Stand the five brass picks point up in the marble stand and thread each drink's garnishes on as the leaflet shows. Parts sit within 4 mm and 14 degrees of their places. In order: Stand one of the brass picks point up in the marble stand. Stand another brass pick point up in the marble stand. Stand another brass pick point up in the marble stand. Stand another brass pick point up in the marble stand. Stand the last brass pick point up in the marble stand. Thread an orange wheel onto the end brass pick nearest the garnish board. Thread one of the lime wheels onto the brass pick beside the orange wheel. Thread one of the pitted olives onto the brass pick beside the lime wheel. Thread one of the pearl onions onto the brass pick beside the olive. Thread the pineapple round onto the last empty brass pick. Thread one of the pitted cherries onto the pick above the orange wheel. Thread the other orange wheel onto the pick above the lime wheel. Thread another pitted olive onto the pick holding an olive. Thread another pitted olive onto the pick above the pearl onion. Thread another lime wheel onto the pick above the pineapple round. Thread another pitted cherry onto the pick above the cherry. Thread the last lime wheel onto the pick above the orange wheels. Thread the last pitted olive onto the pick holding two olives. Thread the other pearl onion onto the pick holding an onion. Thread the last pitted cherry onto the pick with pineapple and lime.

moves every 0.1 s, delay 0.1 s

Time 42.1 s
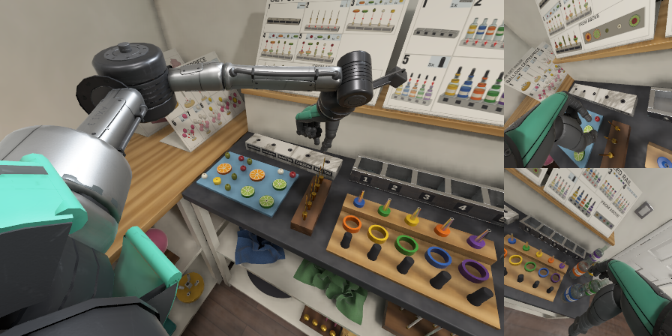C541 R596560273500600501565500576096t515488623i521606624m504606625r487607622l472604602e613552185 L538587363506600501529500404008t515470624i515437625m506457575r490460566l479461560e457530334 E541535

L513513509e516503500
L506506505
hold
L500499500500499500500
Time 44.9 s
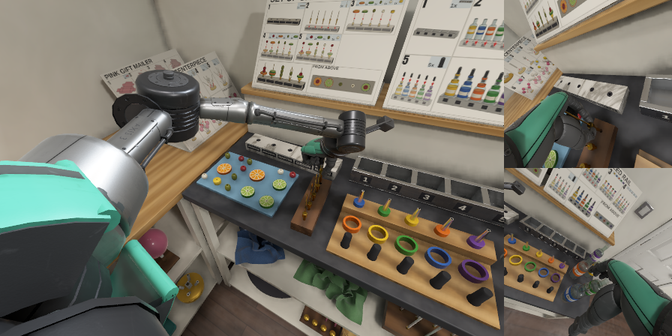C541 R596560273500600501565500576096t515488623i521606624m504606625r487607622l472604602e613552185 L540607366507600502531500405001t515465624i516442625m506456567r491459560l479460555e462538335 E541535

L477488521500501500500t501494499r499499498l500499499
L468496529
L462499535
L459500538
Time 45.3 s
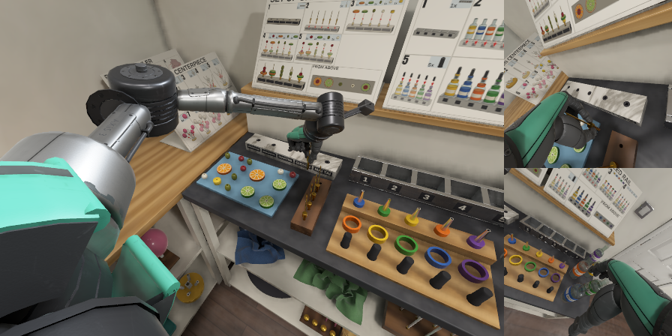C541 R596560273500600501565500576096t515488623i521606624m504606625r487607622l472604602e613552185 L528604377507600502530500405001t515465624i516442625m507456567r490459559l479459554e451536334 E541535

L458501538e470499496
L459500537e472499495
L459500538500501500500e476499495
L459499538
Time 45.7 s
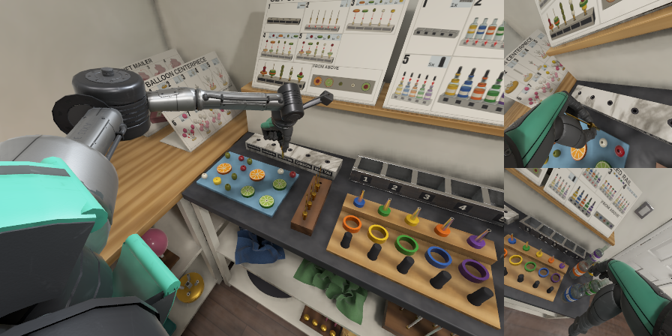C541 R596559273500600501565500576096t515488623i521606624m504606625r487607622l472604602e613552185 L511604393507600502529500404001t515465624i516442625m507456567r490459559l479459554e439536333 E541535

L459499538
L460501538
L464501540
L476502543
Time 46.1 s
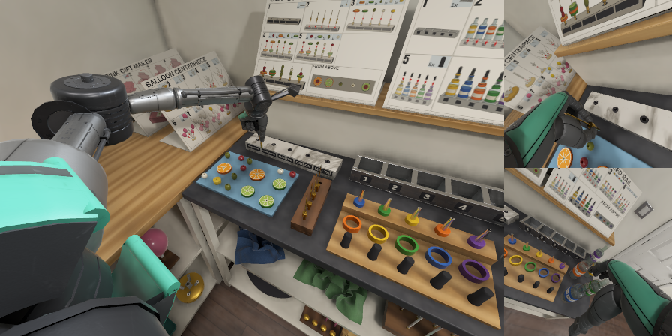C541 R596559273500600501565500576096t515488623i521606624m504606625r487607622l472604602e613552185 L495604409507600502529500404001t515465624i516442625m507456567r490459559l479459554e434537331 E541535

L489504543e525501507
L500504537
L505502527
L505502513
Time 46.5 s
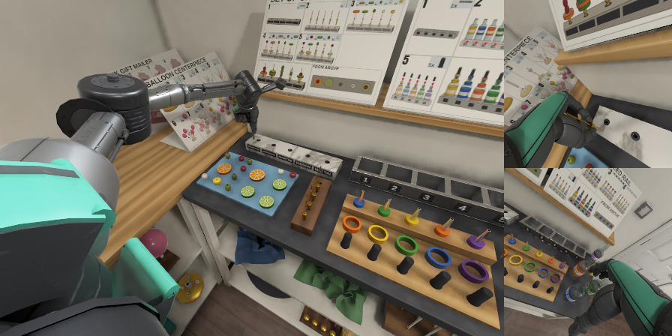C541 R596560273500600501565500576096t515488623i521606624m504606625r487607622l472604602e613552185 L492607424506600501529499404001t515465624i516442625m507456567r490459559l479459554e444539334 E541535

L503500504
hold
hold
hold
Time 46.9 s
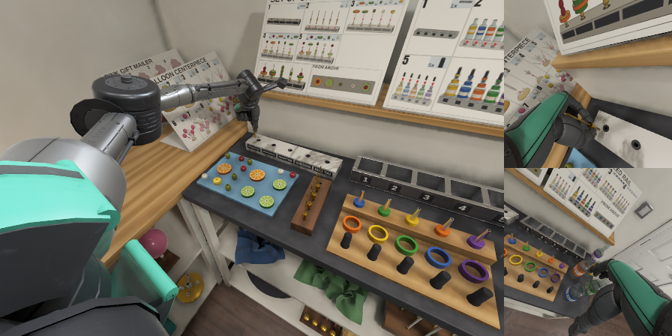C541 R596560273500600501565500576096t515488623i521606624m504606625r487607622l472604602e613552185 L493607425506600502529500404001t515465624i516442625m507456567r490459559l479459554e446539334 E541535

hold
hold
L501499500
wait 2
L500500500
hold
L503502500
L509506501
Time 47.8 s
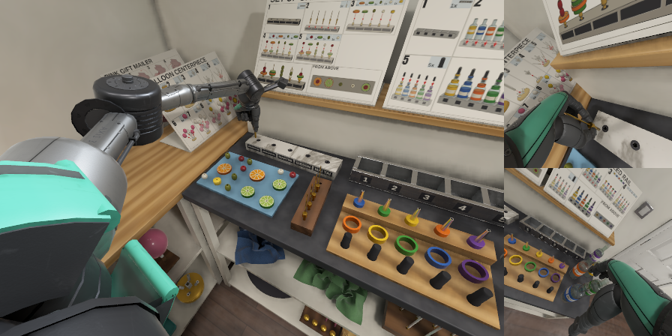C541 R596560273500600501565500576096t515488623i521606624m504606625r487607622l472604602e613552185 L494607426506600502529500404001t515465624i516442625m507456567r490459559l479459554e447539334 E541535

L511509502
L506507502
L500504501
L498503501
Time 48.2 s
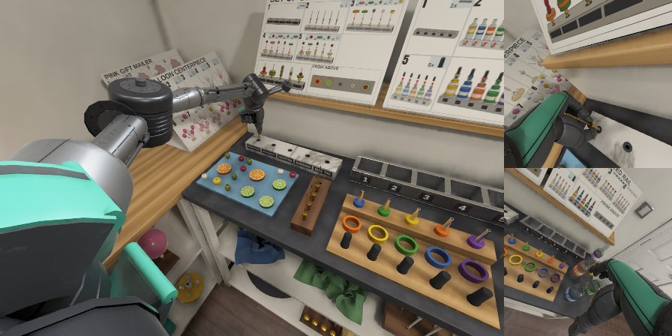C541 R596560273500600501565500576096t515488623i521606624m504606625r487607622l472604602e613552185 L496610426506600502529500404001t515465624i516442625m507456567r490459559l479459554e450541334 E541535

L498503501
L500504500
hold
hold
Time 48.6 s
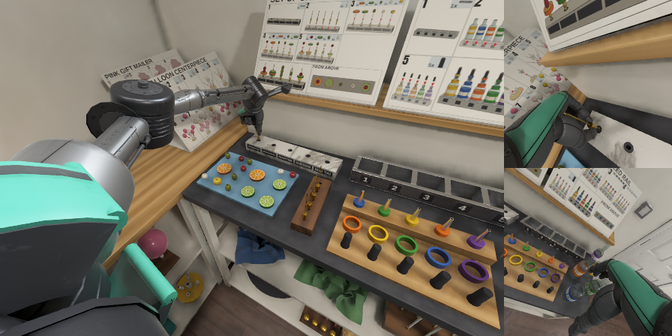C541 R596560273500600501565500576096t515488623i521606624m504606625r487607622l472604602e613552185 L496612426506600502529500404001t515465625i516442625m507456567r490459559l479459554e451542334 E541535

hold
hold
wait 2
L499499500
hold
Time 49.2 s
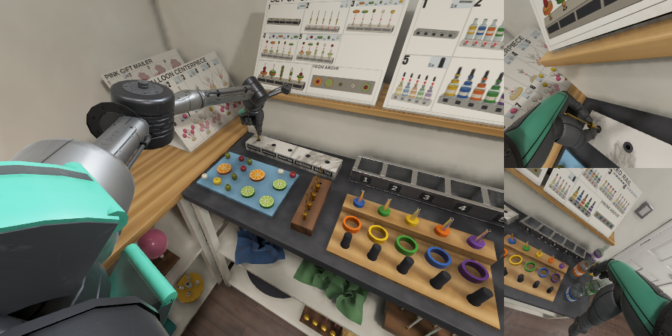C541 R596560273500600501565500576096t515488623i521606624m504606625r487607622l472604602e613552185 L496612426506600502529500404001t515465625i516442625m507456567r490459559l479459554e451542334 E541535

hold
hold
L500506500
L500512500t501495499i500504499
L500514500t500498500i500501500
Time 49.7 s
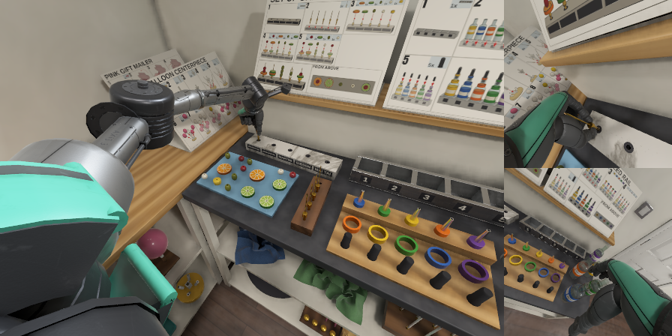C541 R596560273500600501565500576096t515488623i521606624m504606625r487607622l472604602e613552185 L496613427506600502529500404001t515465625i516442625m507456567r490459559l479459554e452543334 E541535

L499512500t500501500i500499500
L499507500t500502500
Lt500502500i500498500
L500500500t500503500i500498500
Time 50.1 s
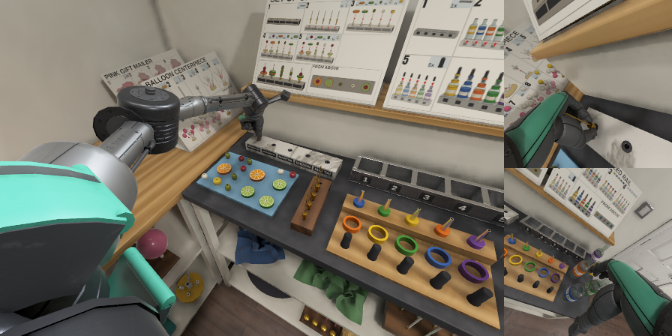C541 R596560273500600501565500576096t515488623i521606624m504606625r487607622l472604602e613552185 L496618426506600502529500404003t515467625i516440625m507456567r490459559l479459554e452545334 E541535

Lt500503500i499496500
Lt500503500i499498500m500500502r500500502l500501502
Li499498500m500500505r500500503l500501504
L500498499i500499500m500500505r500500504
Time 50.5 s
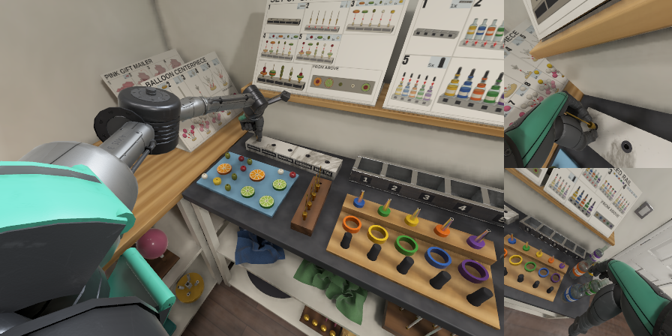C541 R596560273500600501565500576096t515488623i521606624m504606625r487607622l472604602e613552185 L496618427506600502529500404008t515470625i515437625m507456568r490459560l478460555e453545334 E541535

L500491499m500500505r500499503l501501504
L499483499m500500502r500500502
L494480494m500500502r500500502
L489482487
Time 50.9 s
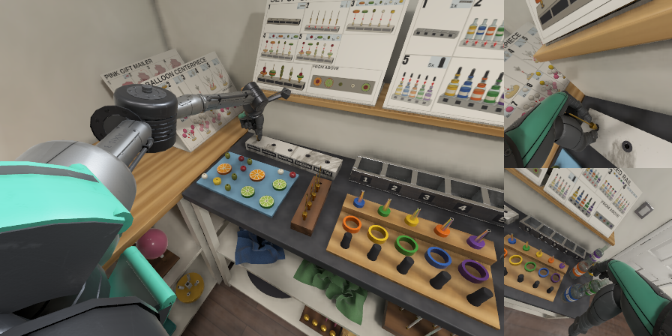C541 R596560273500600501565500576096t515488623i521606624m504606625r487607622l472604602e613552185 L495613426506600502529500404009t515470625i515436625m507457573r490458564l479461559e449542334 E541535

L484487480r500501501
L485489474r500501501e465488493
L497490470
L512490467
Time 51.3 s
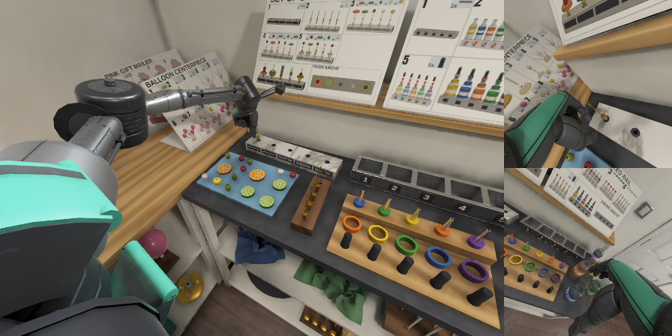C541 R596560273500600501565500576096t515488623i521606624m504606625r487607622l472604602e613552185 L490608417507600503529501404009t515470625i515436625m507457574r490459565l479461559e436538331 E541535

L524490464499499500500
L531489462499498500500
L534488460
L534488459500499500500e509494503
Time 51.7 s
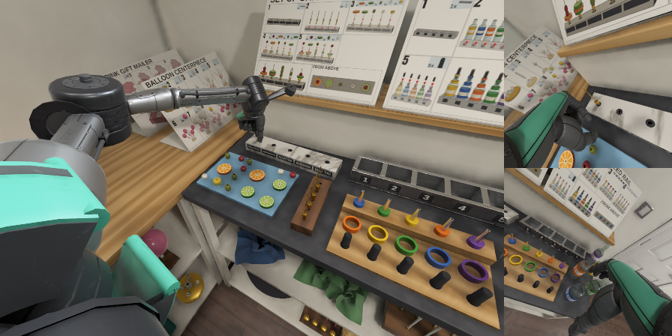C541 R596560273500600501565500576096t515488623i521606624m504606625r487607622l472604602e613552185 L500603403507600503531500405009t515470625i515436625m507457574r490460566l479461559e434537331 E541535

L533488459500498500500e513494504
L534488459e515493504
L535487460499499500500
L534488459499499500500
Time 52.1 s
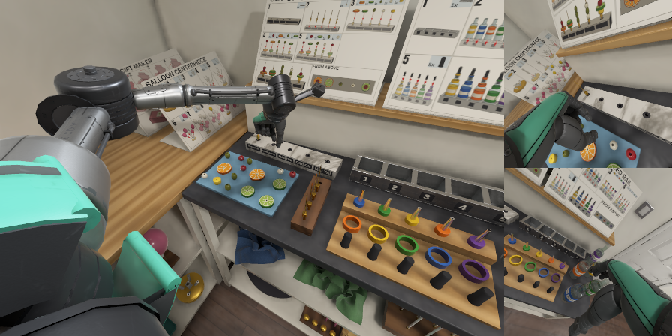C541 R596559273500600501565500576096t515488623i521606624m504606625r487607622l472604602e613552185 L514598386507600503533501405009t515470625i515436625m507457574r490460566l479461559e440534333 E541535

L534489459499498500500
L533490460e528494504
L533492461500499501500e530493503
L531494462e530495502
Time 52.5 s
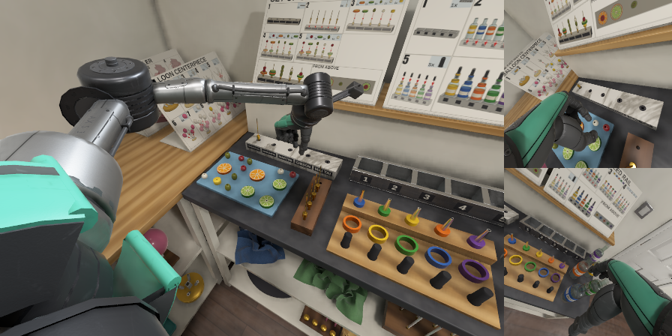C541 R596559273500600501565500576096t515488623i521606624m504606625r487607622l472604602e613552185 L528593369507600503535500406009t515470625i515436625m507457574r490460566l479461559e450531334 E541535

L525497470
L517499479
L509500489
hold
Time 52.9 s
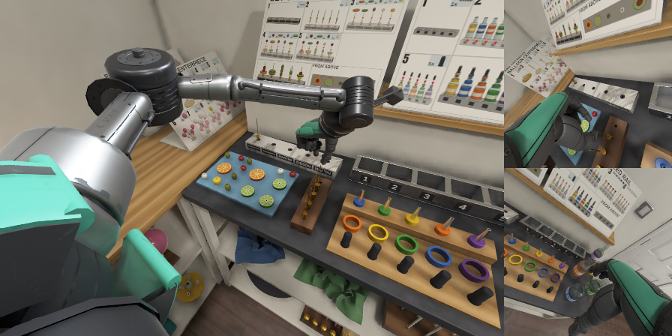C541 R596559273500600501565500576096t515488623i521606624m504606625r487607622l472604602e613552185 L537592358506600503535501406009t515470625i515436625m507457574r490460566l479461559e458531334 E541535

hold
hold
L499506501
L498513501
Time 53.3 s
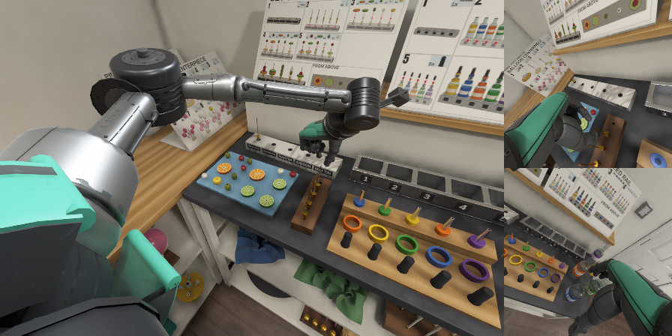C541 R596559273500600501565500576096t515488623i521606624m504606625r487607622l472604602e613552185 L537592357506600503535500406009t515470625i515436625m507457574r490460566l479461559e458531334 E541535

L498524500
L499532500
L500538500e506513500
L500538501e506512500
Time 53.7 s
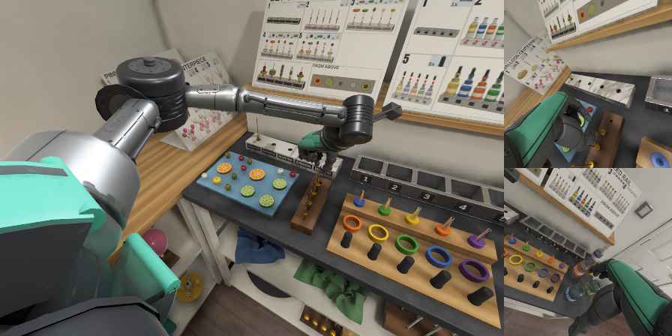C541 R596559273500600501565500576096t515488623i521606624m504606625r487607622l472604602e613552185 L537603358506600503535500406009t515470625i515436625m507457574r490460566l479461559e460536335 E541535

L500531500e505511499
L500524499t500496500i500503500e504510499
L500514500t500493500i500505500
L499510500i500505500
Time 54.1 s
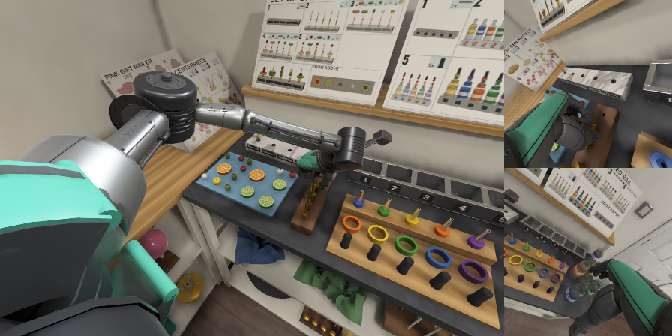C541 R596560273500600501565500576096t515488623i521606624m504606625r487607622l472604602e613552185 L537616358506600503535500406006t515468625i515438626m507457574r490460566l479461559e462541335 E541535

Lt500494500i500506500
Lt500498499i500502499
Lt501494498i501505498m500500499r500500499l500500499
Lt501493497i501506497m500500497r500500497l500500497
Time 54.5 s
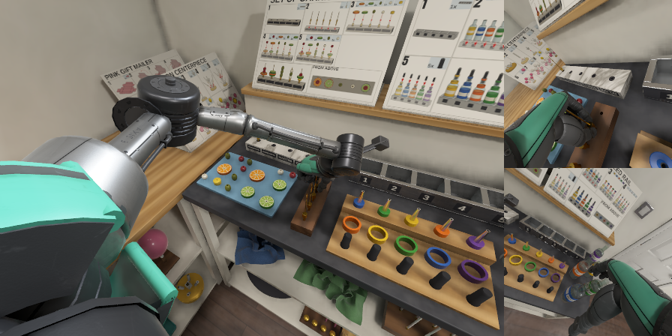C541 R596560273500600501565500576096t515488623i521606624m504606625r487607622l472604602e613552185 L537618358506600503535500406001t515465625i516441626m507457574r490460566l479461559e462541335 E541535

Li501506498
Lt501493498m500500497r500500497
L500498500m500500497r500500497l501499498
L500490499m500500497l501499498
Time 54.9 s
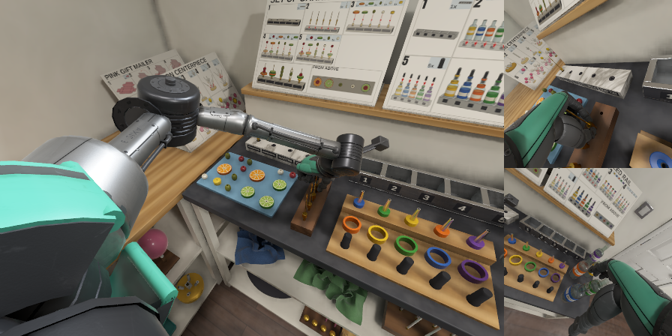C541 R596560273500600501565500576096t515488623i521606624m504606625r487607622l472604602e613552185 L537618358506600503535500406000t515464624i516441625m507456571r490460562l479461556e462541335 E541535

L499480500
L498471502m500500497r500499498l500499498
L496469505
L490477513e487489501
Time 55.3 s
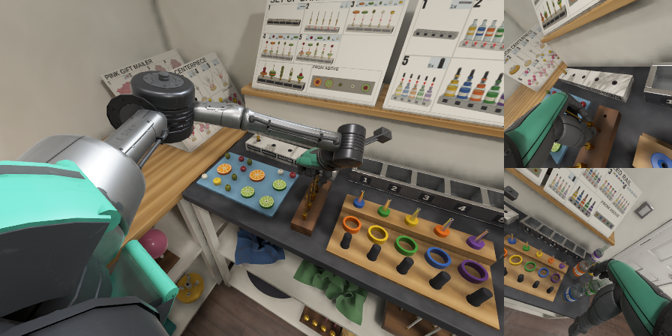C541 R596560273500600501565500576096t515488623i521606624m504606625r487607622l472604602e613552185 L537609358507600503535500406000t515464624i516441625m507456567r490459559l479460554e459538335 E541535

L482488522500501500500e481492500
L475497533499502500500e474497499
L470499541e471499498
L466502543500502500500e471501497
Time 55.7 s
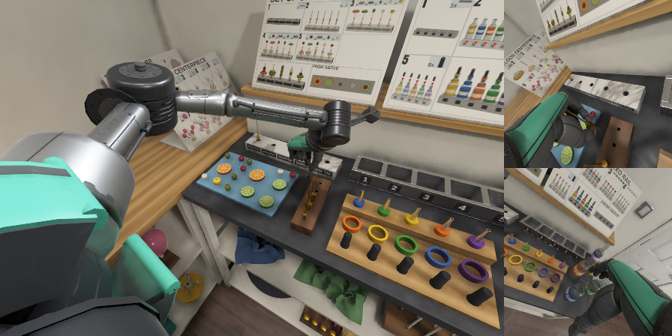C541 R596560273500600501565500576096t515488623i521606624m504606625r487607622l472604602e613552185 L529604369507600502533500406000t515464624i516441625m507456566r490459559l479459553e449536334 E541535

L467501543e473500496
L467500544501502500500
L467502544500502500500
L468502545500502500500
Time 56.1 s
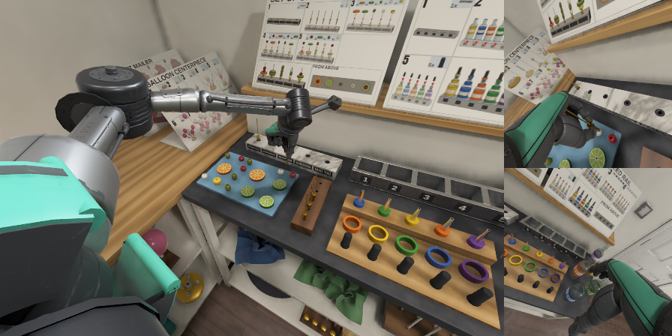C541 R596560273500600501565500576096t515488623i521606624m504606625r487607622l472604602e613552185 L515605387506600502531500405000t515464624i516441625m507456566r490459559l479459553e440536333 E541535

L472502546
L483503547501501499500e508501502
L495504547
L504503538
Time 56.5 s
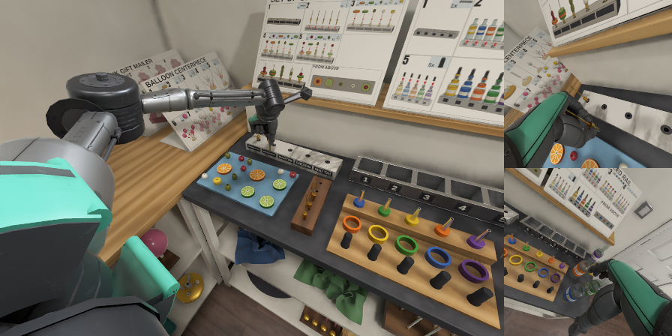C541 R596560273500600501565500576096t515488623i521606624m504606625r487607622l472604602e613552185 L505607406507600502529499404000t515464624i516441625m507456566r490459559l479459553e443537333 E541535

L507504526
L506502513
hold
hold
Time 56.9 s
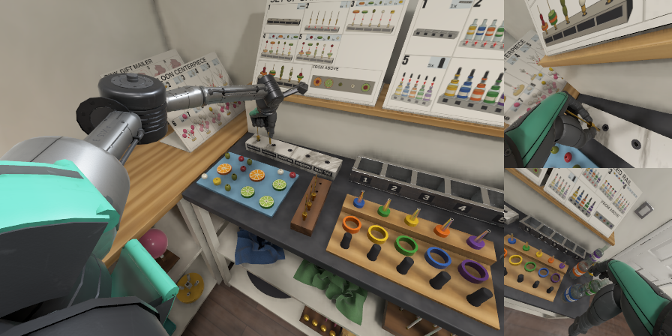C541 R596560273500600501565500576096t515488623i521606624m504606625r487607622l472604602e613552185 L507608416507600502529500404000t515464624i516441625m507456566r490459559l479459553e449539334 E541535

hold
L507502501
L512504502
L510505502
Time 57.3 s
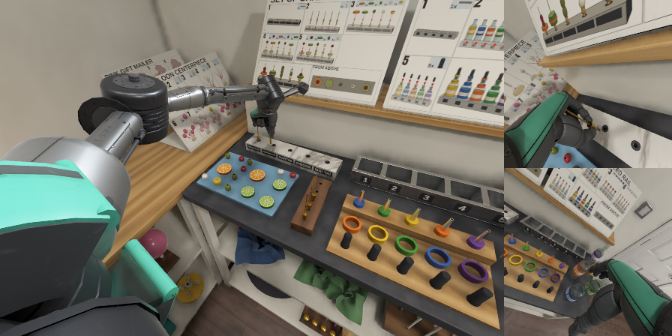C541 R596560273500600501565500576096t515488623i521606624m504606625r487607622l472604602e613552185 L509609416507600502529500404000t515464624i516441625m507456566r490459559l479459553e452540335 E541535

L503504501
L499503501
L498503501
L499504500
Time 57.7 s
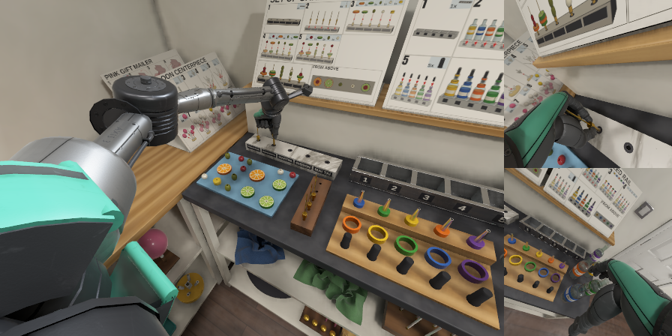C541 R596560273500600501565500576096t515488623i521606624m504606625r487607622l472604602e613552185 L510611417507600502529500404000t515464624i516441625m507456566r490459559l479459553e453541335 E541535

L500504499
hold
L500500500
hold
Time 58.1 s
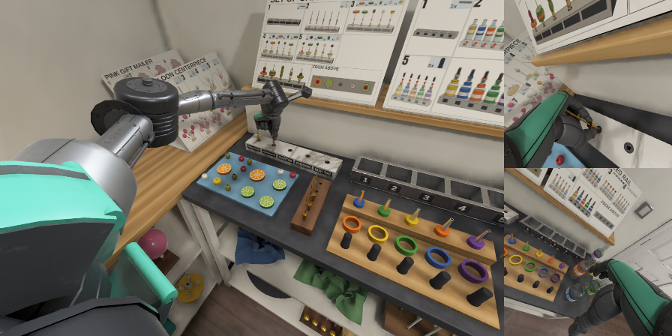C541 R596560273500600501565500576096t515488623i521606624m504606625r487607622l472604602e613552185 L510612417507600502529500404000t515464624i516441625m507456566r490459559l479459553e453541335 E541535

hold
L500506500
L500512500t500495499i500505499
L500514500t500498500i500502500
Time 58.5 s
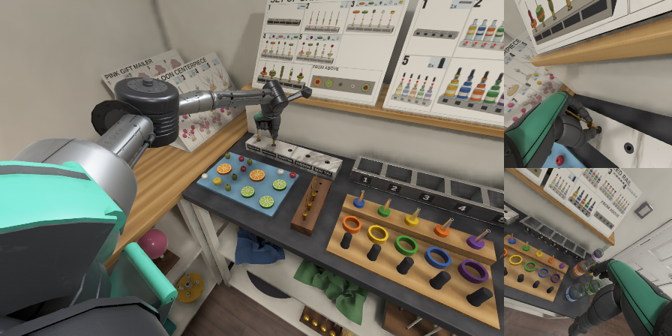C541 R596560273500600501565500576096t515488623i521606624m504606625r487607622l472604602e613552185 L510614417507600502529500404000t515464624i516441625m507456566r490459559l479459553e454542335 E541535

L500511500t500501500i500499500
L500507500t500501500
Lt500502499i500498499
Lt500502500i499497500
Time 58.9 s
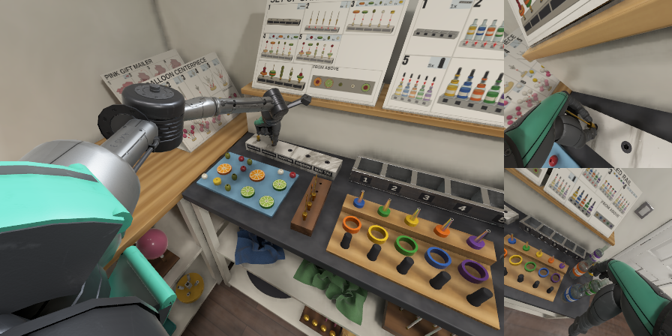C541 R596560273500600501565500576096t515488623i521606624m504606625r487607622l472604602e613552185 L510618417507600502529500404003t515466625i516440625m507456566r490459559l479459553e455544334 E541535

Lt500503500i499496500
Lt501504500i500498500m500500502r500500502l500500502
L499500500t500503500m500500505r500501505
Lt500502500
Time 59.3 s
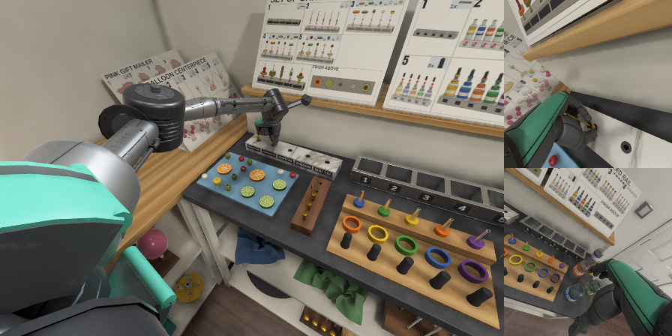C541 R596560273500600501565500576096t515488623i521606624m504606625r487607622l472604602e613552185 L510618417507600502529500404008t515469624i515436625m507456567r490459560l478459554e455544334 E541535

Lm499500505r500501504l500500502
Lm499500502
Lm500500502r500500502l500500502
Lm500500502
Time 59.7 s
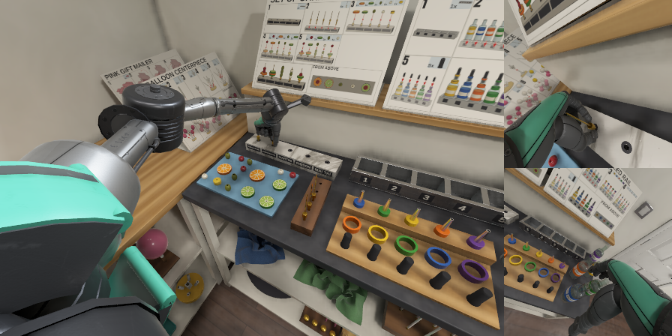C541 R596560273500600501565500576096t515488623i521606624m504606625r487607622l472604602e613552185 L510618417507600502529500404009t515470625i516436625m506457572r490460565l478459557e455544334 E541535

Ll501502503
hold
L500500500
hold
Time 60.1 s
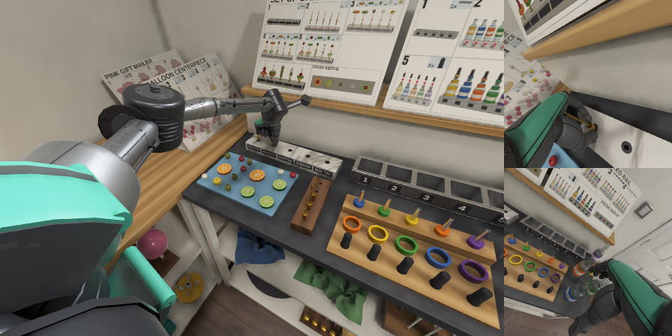C541 R596560273500600501565500576096t515488623i521606624m504606625r487607622l472604602e613552185 L510618417507600502529500404009t515470625i516436625m506457574r490460566l479461560e455544334 E541535

L500495499
L500487499
L497481497
L491481492e483487500
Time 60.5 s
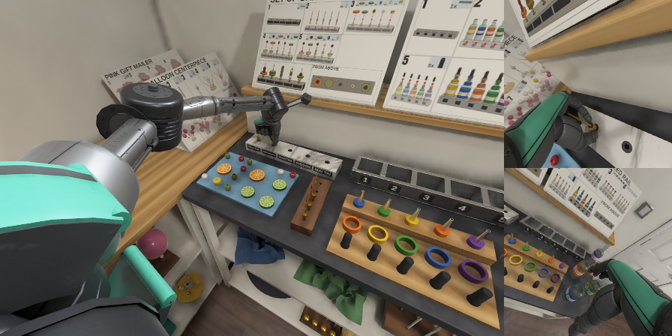C541 R596560273500600501565500576096t515488623i521606624m504606625r487607622l472604602e613552185 L510615417507600502529500404009t515470625i516436625m506457574r490460566l479461560e453542334 E541535

L486484483
L483487476
L488489469
L500489465
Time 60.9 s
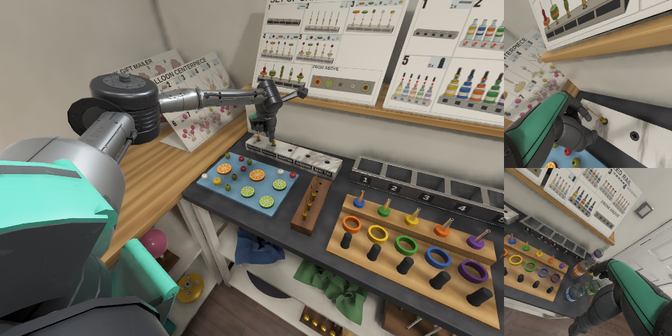C541 R596560273500600501565500576096t515488623i521606624m504606625r487607622l472604602e613552185 L504608409507600503529501404009t515470625i516436625m506457574r490460566l479461560e440538333 E541535

L513488461499499501500
L521487458499498501500
L525486455499498500500e504492501
L525486454499498500500
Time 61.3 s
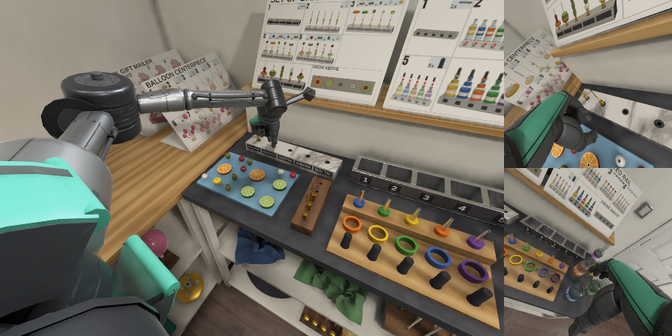C541 R596560273500600501565500576096t515488623i521606624m504606625r487607622l472604602e613552185 L509603393507600503531501405009t515470625i516436625m506457574r490460566l479461560e438536332 E541535

L524485454
L525486454499498501500
L525486454500498501500
L526487454500498500500e522493504
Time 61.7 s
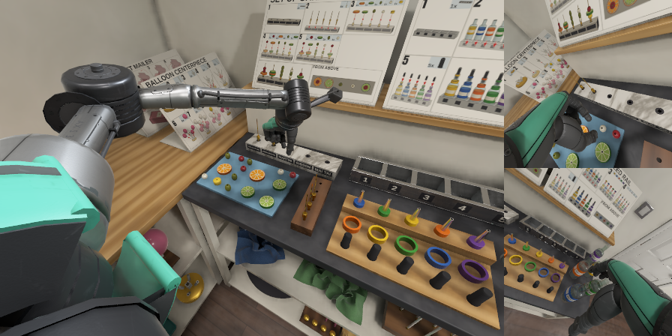C541 R596560273500600501565500576096t515488623i521606624m504606625r487607622l472604602e613552185 L520597374507600503533500406009t515470625i516436625m506457574r490460566l479461560e442534333 E541535

L525489455e523492503
L524493456499499500500e524495503
L521495461e523497502
L516499470e521498501
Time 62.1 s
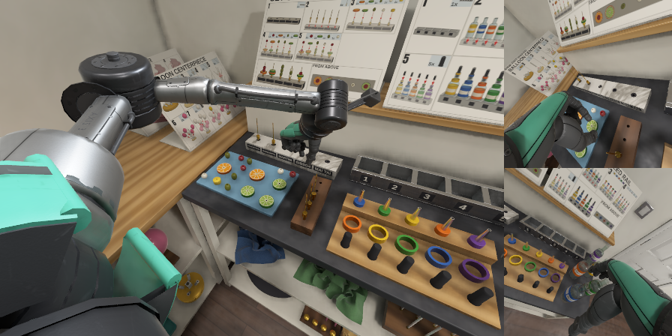C541 R596559273500600501565500576096t515488623i521606624m504606625r487607622l472604602e613552185 L529592356507600503535500406009t515470625i516436625m506457574r490460566l479461560e451531334 E541535

L510498482e513498500
L504500492
hold
hold
